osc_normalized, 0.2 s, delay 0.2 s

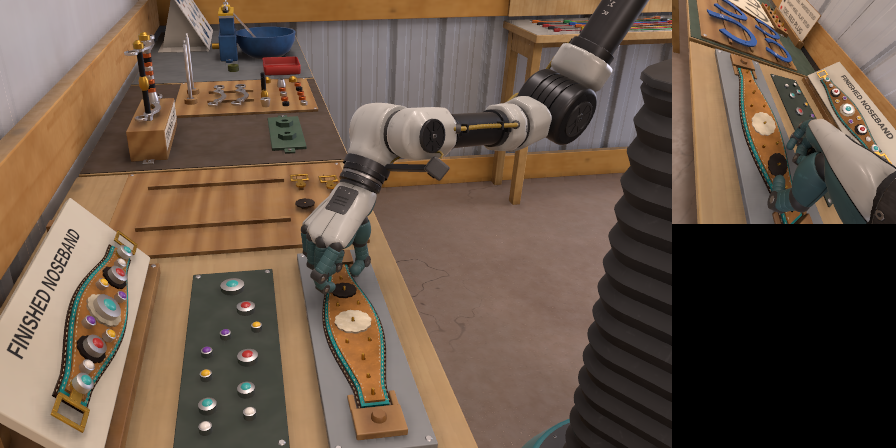R 566 -297 25, 3 1 -100, 98 21 3, 26, tips 17 18 107, 16 75 108, 6 44 74, -10 40 66, -22 40 59. Base. Camera 1049 259 498, -58 -68 -46, -76 65 0

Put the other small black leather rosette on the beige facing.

[-0.138, -0.262, 0.007, 0.000, 0.000, 0.000, 0.45, 0.000, 0.000, 0.000, 0.000, 0.000, 0.000, 0.000, 0.000, 0.000, 0.000, 0.000, 0.000, 0.000, 0.000, 0.000, 0.000, 0.000, 0.000]
